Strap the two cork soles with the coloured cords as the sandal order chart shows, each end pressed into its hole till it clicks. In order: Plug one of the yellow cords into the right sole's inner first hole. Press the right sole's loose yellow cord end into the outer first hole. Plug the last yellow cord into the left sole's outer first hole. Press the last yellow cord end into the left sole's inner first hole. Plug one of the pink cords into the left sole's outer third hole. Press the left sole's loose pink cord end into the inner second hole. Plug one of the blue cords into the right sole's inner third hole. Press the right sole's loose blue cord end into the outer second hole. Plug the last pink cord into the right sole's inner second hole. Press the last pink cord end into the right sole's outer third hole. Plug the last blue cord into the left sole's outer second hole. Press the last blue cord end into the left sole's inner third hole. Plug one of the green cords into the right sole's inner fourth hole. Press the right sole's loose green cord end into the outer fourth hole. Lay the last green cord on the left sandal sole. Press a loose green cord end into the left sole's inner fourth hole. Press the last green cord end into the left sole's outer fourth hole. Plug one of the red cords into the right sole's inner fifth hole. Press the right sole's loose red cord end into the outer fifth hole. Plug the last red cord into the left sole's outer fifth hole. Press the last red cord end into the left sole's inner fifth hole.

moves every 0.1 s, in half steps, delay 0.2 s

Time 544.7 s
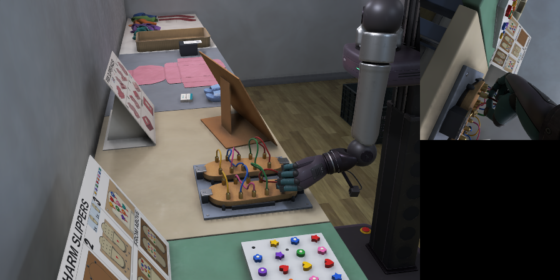C525 R539659516421534551446500416000t517537607i519555609m507544574r490540566l479539559e602551528

Rt500504499i500494498
Rt501505497i501495496m500500499r500500499
Rt502513492i503487491m500500497r500500497l500501498
Rt503520487i505482486l501500497
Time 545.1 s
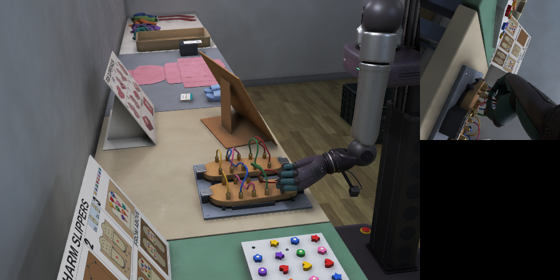C525 R539659516421534551446500416000t517537608i519553609m507544574r490540566l479539559e602551528

R502500502t503521486i505480485m500500497r500500497l501500497
R502502502t502518488i504482487m500500497r500500497l501501497
R503506503t502514492i503486491m500500497r500500497l501500498
R503506503t501509495i502490494m500500497r500500497l500500498
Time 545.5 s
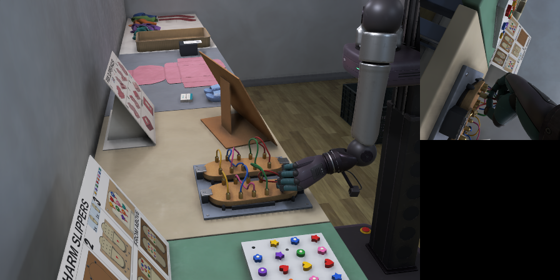C525 R539659516421534551446500416000t518538606i519552608m507544571r490540563l479539556e602551528

R503508503t501511494i502488493m500500497r500501497l500500498
R505508505t502514492i503487491m500500497l500500498
R505510505t502516491i503485490m500500497r500501497l500501498
R505512505t502518489i503483488m500500497
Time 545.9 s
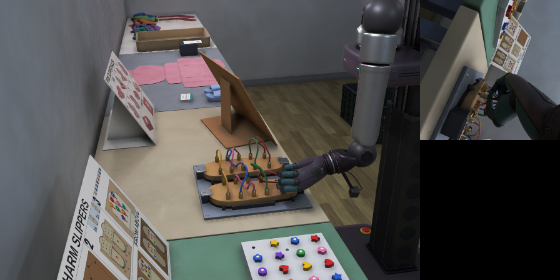C525 R539659516421534551446500416000t518538606i520552608m507544567r490541559l479540553e602552528

R503514505t502519488i504482487m500500497r500501498l500501499
R503516505t503520487i505481486m500501498l500501499
Rr500501499
Rr500501499l500501499
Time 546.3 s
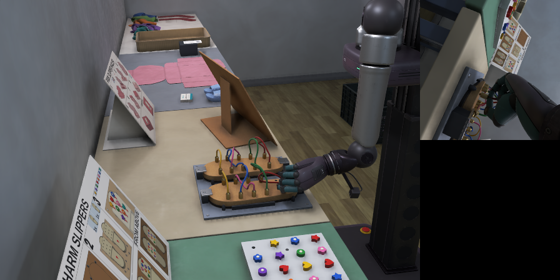C525 R539660516421534551446499416000t518538606i519552608m507544563r490541557l478541552e602553528

R503510505r499502499
hold
hold
R503504503t502517489i504483488m500500501r500500501l500500501
R502500500t501509494i502492494m500500502l500500503
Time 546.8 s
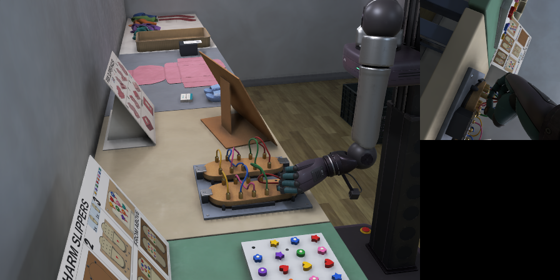C525 R539661517421534551446500416000t518538606i519552608m507545563r489543556l478542551e602553528

R504498501t500495500i499509499m499500506r500498505l501498506
R509496498t499490502i498514500m499499506r500497508l501498507
R516492493t500488503i498515501l501498505
R520484492498498498500t500491502i499508501m500500503r500499505l501499503
R522470503495486487500t500497499i500502500
